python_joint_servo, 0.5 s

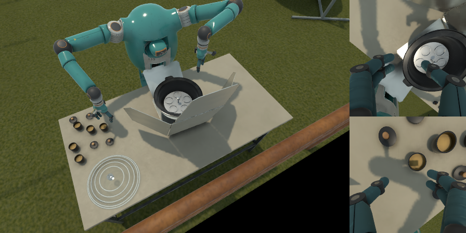R joints 81 92 -91 102 -91 60 -20, 442 -452 117, 10 -6 -99, -63 -78 -1, 73, tips 0 -45 146, 12 44 147, -12 44 147. L joints 116 79 -86 120 -68 86 29, 386 213 323, 0 0 -100, 82 -58 0, 51, tips 0 35 146, 12 -33 147, -12 -34 147. Torso joints 468. Base. Camera 1190 -216 1185, -50 16 -85, 31 95 0
right.servo_j([1.417, 1.599, -1.582, 1.789, -1.591, 1.041, -0.358])
right.gripper.move(0.073)
right.move_thumb(0.000, -0.045, 0.146)
right.move_index(0.012, 0.044, 0.147)
right.move_middle(-0.012, 0.044, 0.147)
left.servo_j([2.028, 1.379, -1.500, 2.098, -1.188, 1.497, 0.504])
left.gripper.move(0.051)
left.move_thumb(0.000, 0.035, 0.146)
left.move_index(0.012, -0.033, 0.147)
left.move_middle(-0.012, -0.034, 0.147)
torso.move(0.468)
base.move(0.000, 0.000, 0.000)

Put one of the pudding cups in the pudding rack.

right.servo_j([1.367, 1.586, -1.587, 1.691, -1.572, 0.990, -0.399])
right.move_thumb(0.000, -0.046, 0.146)
right.move_index(0.012, 0.045, 0.147)
left.servo_j([2.027, 1.377, -1.500, 2.098, -1.188, 1.498, 0.504])
left.gripper.move(0.052)
left.move_index(0.012, -0.034, 0.147)
